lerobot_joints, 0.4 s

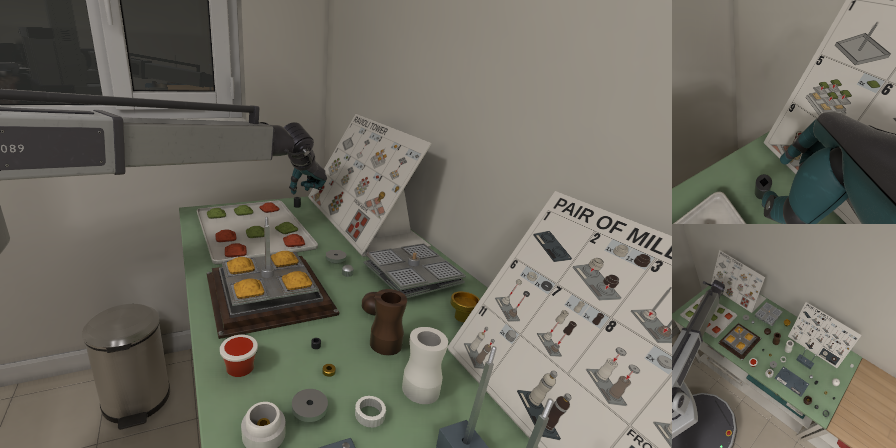R joints -44 83 300 29 -47 -4, 618 687 63, -31 32 -90, 72 69 -1, 19, tips 15 22 122, 15 74 123, 6 36 87, -9 32 78, -19 32 70. Torso joints 688. Base. Camera 652 -471 452, 6 92 -40, 100 -5 4
{"j1.pos": -43.7, "j2.pos": 83.4, "j3.pos": 299.7, "j4.pos": 28.7, "j5.pos": -47.4, "j6.pos": -3.7, "grip.pos": 20, "thumb_x.pos": 15.2, "thumb_y.pos": 21.5, "thumb_z.pos": 121.9, "index_x.pos": 14.7, "index_y.pos": 73.9, "index_z.pos": 123.2, "middle_x.pos": 6.4, "middle_y.pos": 36.3, "middle_z.pos": 86.9, "ring_x.pos": -8.7, "ring_y.pos": 31.6, "ring_z.pos": 78.0, "little_x.pos": -18.5, "little_y.pos": 31.9, "little_z.pos": 70.3, "t1.pos": 688.4, "forward.pos": 0.0, "left.pos": 0.0, "turn_left.pos": 0.0}

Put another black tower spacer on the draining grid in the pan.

{"j1.pos": -43.9, "j2.pos": 82.5, "j3.pos": 302.1, "j4.pos": 30.1, "j5.pos": -46.2, "j6.pos": -4.4, "grip.pos": 20, "thumb_x.pos": 15.1, "thumb_y.pos": 21.7, "thumb_z.pos": 121.8, "index_x.pos": 15.1, "index_y.pos": 73.0, "index_z.pos": 123.3, "middle_x.pos": 5.8, "middle_y.pos": 35.9, "middle_z.pos": 87.2, "ring_x.pos": -8.7, "ring_y.pos": 31.5, "ring_z.pos": 77.6, "little_x.pos": -18.2, "little_y.pos": 32.3, "little_z.pos": 71.1, "t1.pos": 688.4, "forward.pos": 0.0, "left.pos": 0.0, "turn_left.pos": 0.0}
